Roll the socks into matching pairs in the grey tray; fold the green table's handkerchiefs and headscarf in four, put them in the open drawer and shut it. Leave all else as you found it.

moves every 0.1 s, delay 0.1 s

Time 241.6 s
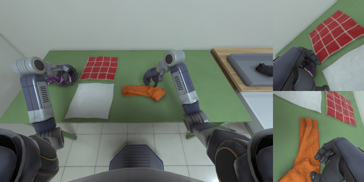C555 R524632351514599493412515546028t515525624i521568625m504568625r487568622l473571609e568618289 L407621351500600500501500400052t515486624i521420625m504420625r487419622l473417609e412619268 E500556

R510497495505500509500
R508498495504500507500
R505499496502500505500
R502499499
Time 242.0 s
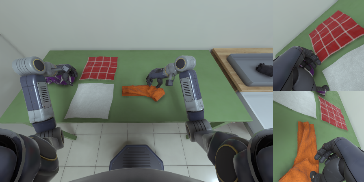C555 R527631349501600500411501546028t515525624i521568625m504568625r487568622l473571609e570623281 L406621351500600500501500400052t515486624i521420625m504420625r487419622l473417609e412619268 E500556

hold
hold
hold
R504503497499502498500t500495500i500505500m500505500r500505500l500505500
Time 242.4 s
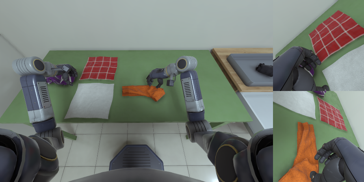C555 R527631350500600500411500546028t515525624i521568625m504568625r487568622l473571609e570623280 L407621351500600500501500400052t515486624i521420625m504420625r487419622l473417609e412619268 E500556

R507506496498504496500i500506500m500506500r500506500l500506500
R508508496497506495500
R509509496497507495500
R508511496496507494500
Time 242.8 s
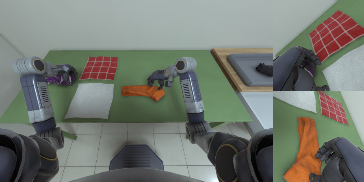C555 R530634348506600496415507552039t515520624i521574625m504574625r487574622l472576609e570624279 L406621351500600500501500400052t515486624i521420625m504420625r487419622l473417609e412619268 E500556

R506513497496508494500
R503514498497506495500
R502514499498503497500
R501513499499501498500
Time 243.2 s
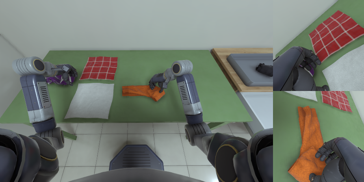C555 R532640347513599490421516560039t515520624i521574625m504574625r487574622l472577609e569624278 L407621351500600500501500400052t515486624i521420625m504420625r487419622l473417609e412619268 E500556

R500513499499500499500
R500512499499499499500
R501510499
R501506499500500499500
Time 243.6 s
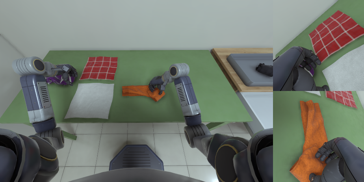C555 R532645347515598488422519559039t515520624i521574625m504574625r487574622l472577609e568625276 L407621351500600500501500400052t515486624i521420625m504420625r487419622l473417609e412619268 E500556

hold
hold
R500499499
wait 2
Rt500503500i500497500m500497500r500496500l500496500
R501500499t500504500i500495500m500495500r500494500l500495500
Rm500495500l500495500
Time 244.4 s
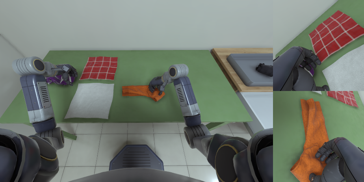C555 R532646347516598488422519559038t515521624i521573625m504573625r487574622l472576609e568626276 L407621351500600500501500400052t515486624i521420625m504420625r487419622l473417609e412619268 E500556

Rt500504500i500495500m500495500r500494500l500495500
Ri500495500m500495500r500494500l500495500
Rt500503500i500495500m500495500r500494500l500495500
Rt500503500i500495500m500495500r500494500l500495500
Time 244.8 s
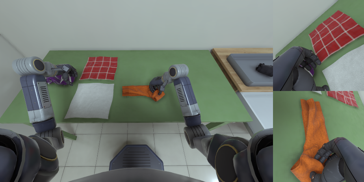C555 R532646347516598488422519559027t515525624i521567625m504567625r487566622l472569609e568626276 L407621351500600500501500400052t515486624i521420625m504420625r487419622l473417609e412619268 E500556

Rt500504500i500495500m500495500r500494500l500495500
Rt500504500i500495500m500495500r500494500l500495500
Rt500504500i500494500m500495500r500494500l500495500
Rt500504500i500494500m500495500r500494499l500495500
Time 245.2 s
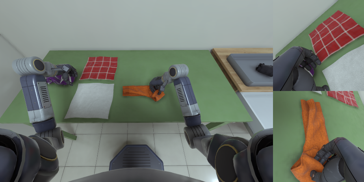C555 R532646347516598488422519559018t515528624i521562626m504561625r487559622l472563609e568626276 L407621351500600500501500400052t515486624i521420625m504420625r487419622l473417609e412619268 E500556

Rt500505500i500494500m500494500r500494499l500495500
Rt500505500i500493500m500494500r500494500l500495500
Rt500506500i500493500m500494500r500495500l500495500
Rt500507499i500492498m500493499r501495500l501495500
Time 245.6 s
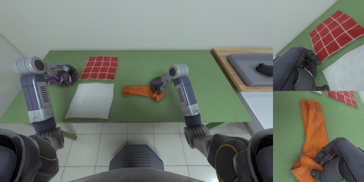C555 R532646347516598488422519559010t515531625i521556626m504555626r487551622l472556609e568626276 L407621351500600500501500400052t515486624i521420625m504420625r487419622l473417609e412619268 E500556

Rt500508499i500492497m500493499l501495500
Rt501508498m500497498l500496500
Rt502523493i499489496m501494497l500497500
Rt504536486i497483492m501491495
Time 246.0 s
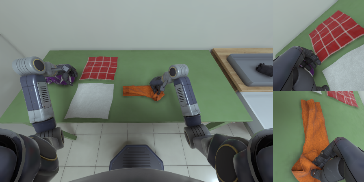C555 R532646347516598488422519559005t514530626i522549625m504550626r488547622l472550609e568626276 L407621351500600500501500400052t515486624i521420625m504420625r487419622l473417609e412619268 E500556

Rt505540482i497480490m501489494
hold
R501500498t505539482m502488494
Rt505538482
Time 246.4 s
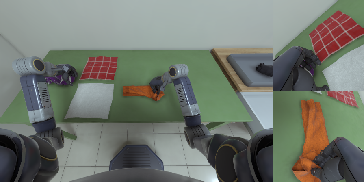C555 R532646347516598488422520559003t515534625i522551626m502551626r488547622l472549609e568626276 L406621351500600500501500400052t515486624i521420625m504420625r487419622l473417609e412619268 E500556

hold
R501500499i497477489
R502500498
hold
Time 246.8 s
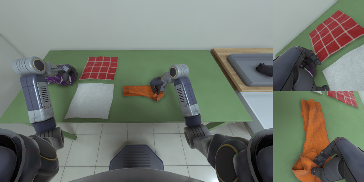C555 R533646347516598488422519559002t516534625i521551626m507552627r488547622l472549609e568626275 L407621351500600500501500400052t515486624i521420625m504420625r487419622l473417609e412619268 E500556

hold
R501500499
R502500498
hold
hold
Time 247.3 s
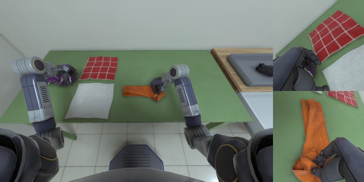C555 R533646347516598488422519559002t516534625i522551626m507552627r488547622l472549609e568626275 L407621351500600500501500400052t515486624i521420625m504420625r487419622l473417609e412619268 E500556

R501500499
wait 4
R501500499
hold
hold
R500497499498500497500
R500492500495500494500
R499489501493500492500
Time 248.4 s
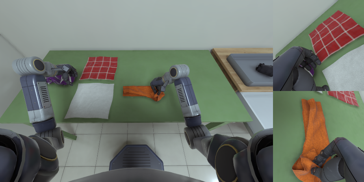C555 R533646346517598487422522559002t516534625i522551626m507552627r488547622l472549609e568626276 L407621351500600500501500400052t515486624i521420625m504420625r487419622l473417609e412619268 E500556

R498489501493500491500
R497490501492499489500
R497491501491499488500
R497493502491498488500
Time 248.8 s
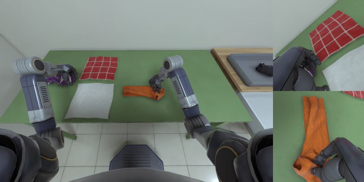C555 R533641347531592476426539555002t516534625i522550626m507551627r488547622l472549609e568620287 L406621351500600500501500400052t515486624i521420625m504420625r487419622l473417609e412619268 E500556

R496494502491497488500
R496495502492497488500
R496496502492497488500
R496497501493498490500
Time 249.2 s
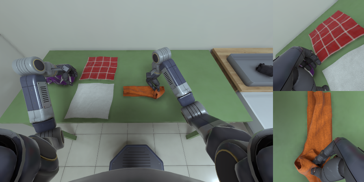C555 R532638348549580466434559546002t516533625i522550626m507551626r488547622l472549609e565612297 L407621351500600500501500400052t515486624i521420625m504420625r487419622l473417609e412619268 E500556

R497498501495498492500
R499499501497499496500
hold
hold
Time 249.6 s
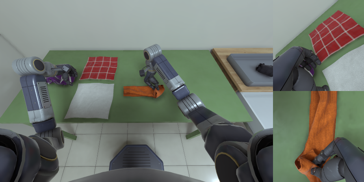C555 R531637348559571461441571539002t516533625i522550626m507551626r488547622l472549609e561607303 L407621351500600500501500400052t515486624i521420625m504420625r487419622l473417609e412619268 E500556

R501500498
R500500499500499499500
R499499500498497496500
R498498500496495494500e495488510
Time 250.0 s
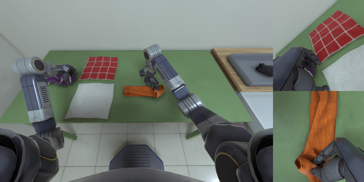C555 R531637348560571461441571539002t516533625i522550626m507551626r488547622l472549609e561607303 L407621351500600500501500400052t515486624i521420625m504420625r487419622l473417609e412619268 E500556

R497499501495494492500e496483514
R497500501495493491500e493481515
R496501501495493492500
R495503501496494493500
